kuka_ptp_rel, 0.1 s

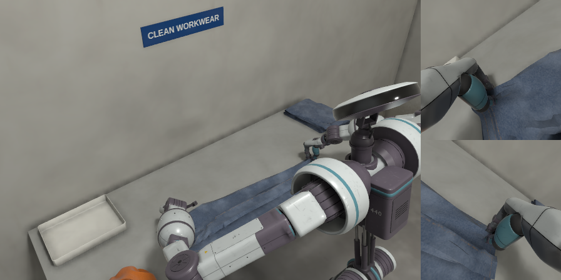R joints 41 77 -60 108 38 -37 51, 575 -465 841, 0 1 -100, 100 1 0, 0, tips 23 40 153, 30 59 154, 8 58 154. L joints 46 68 -58 99 43 -43 43, 655 449 844, 0 -1 -100, -100 -1 0, 2, tips 22 -36 153, 30 -58 153, 10 -59 154. Torso joints 550. Base. Camera -425 934 2176, 67 -46 -58, -59 -80 -4

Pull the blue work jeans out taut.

R: PTP_REL {A1 0.16, A2 0.61, A3 0.41, A4 0.90, A5 0.31, A6 -0.80, A7 0.46}
L: PTP_REL {A1 0.33, A2 0.73, A3 0.38, A4 1.15, A5 0.66, A6 -0.87, A7 -0.02}
L: GRIP(0.0)
